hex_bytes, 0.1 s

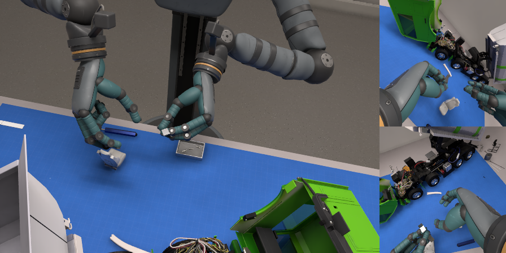R -69 585 487, 68 70 -21, -57 32 -76, 44, tips 15 17 124, 23 76 125, 6 76 125, -10 40 66, -22 39 60. L 6 616 521, -82 34 -46, -56 -28 78, 0, tips 17 -43 123, 20 -54 125, 5 -51 125, -12 -47 122, -27 -49 110. Camera 747, 7 76 65, 100 -9 0

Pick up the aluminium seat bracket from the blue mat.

7D081F7FC80672B7B29A48008008008008008008008008008008008008008008007E68007F97E07E67E0FF6800800800800800800800800800800800800800800800
